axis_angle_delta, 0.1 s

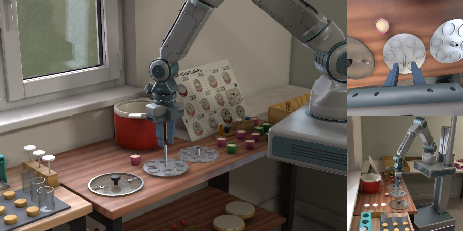R 493 228 773, -1 -1 -100, -31 -95 1, 28. Base. Camera -368 1485 1343, 53 -79 -31, -83 -55 -1

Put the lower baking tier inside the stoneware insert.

position: 0.1 0.1 -2.2
